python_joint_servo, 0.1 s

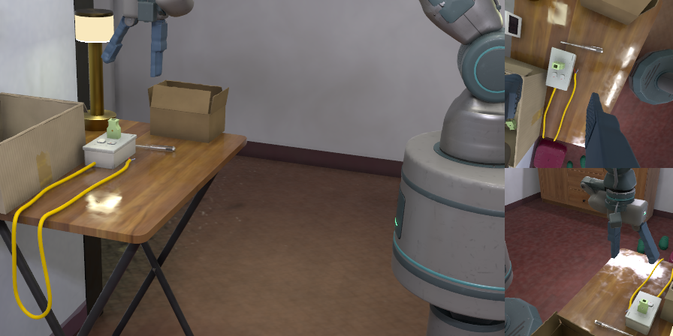R joints -6 39 74 3 67 -87, 677 73 200, 1 4 -100, -100 -3 -1, 88. Torso joints 19. Camera 105 1354 505, 25 -91 -34, -96 -28 4
arm.servo_j([-0.098, 0.674, 1.291, 0.044, 1.163, -1.524])
arm.gripper.move(0.088)
torso.move(0.019)

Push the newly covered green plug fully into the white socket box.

arm.servo_j([-0.097, 0.647, 1.324, 0.044, 1.163, -1.525])
arm.gripper.move(0.090)
